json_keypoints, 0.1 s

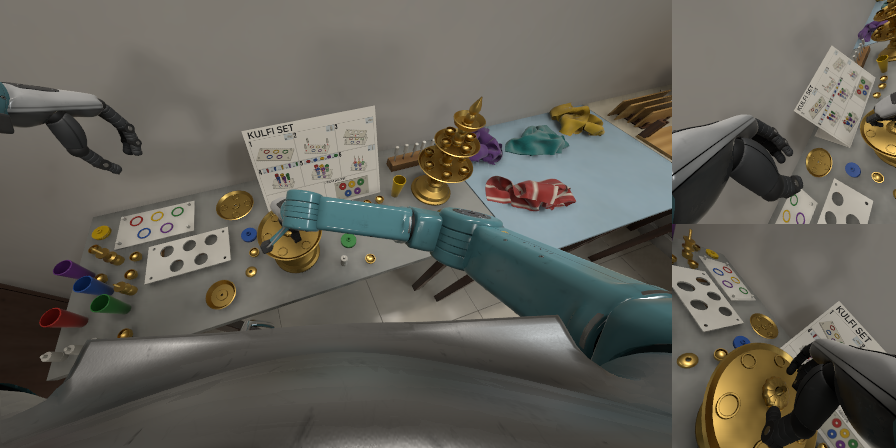R 409 111 157, 0 1 -100, 87 50 0, 34, tips 15 13 110, 15 81 111, 6 43 75. L 411 349 413, 0 0 -100, -98 20 0, 30, tips 15 -25 124, 24 -69 125, 6 -69 126. Base. Head -3 59. Camera 96 -3 681, 52 -3 -85, -5 -100 0
{"right": {"points": [408.6, 110.2, 276.9, 385.2, 97.7, 156.8, 432.2, 124.6, 157.0], "thumb": [15.4, 12.7, 110.5], "index": [15.3, 80.8, 111.1], "middle": [6.3, 43.2, 75.0]}, "left": {"points": [410.6, 349.5, 532.6, 386.4, 354.4, 412.6, 435.0, 344.6, 412.7], "thumb": [15.4, -24.6, 124.2], "index": [23.5, -69.0, 125.3], "middle": [6.2, -69.3, 125.6]}, "base": [0.0, 0.0, 0.000], "head": [-0.048, 1.024]}

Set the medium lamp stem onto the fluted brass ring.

{"right": {"points": [408.5, 106.0, 310.6, 385.1, 93.3, 190.5, 432.0, 120.3, 190.7], "thumb": [15.3, 12.3, 109.7], "index": [15.3, 81.3, 111.6], "middle": [6.3, 43.7, 74.8]}, "left": {"points": [410.5, 349.3, 532.9, 386.3, 354.1, 412.9, 435.0, 344.3, 412.9], "thumb": [15.5, -24.4, 124.3], "index": [23.6, -69.1, 125.3], "middle": [6.2, -69.2, 125.6]}, "base": [0.0, -0.1, 0.000]}
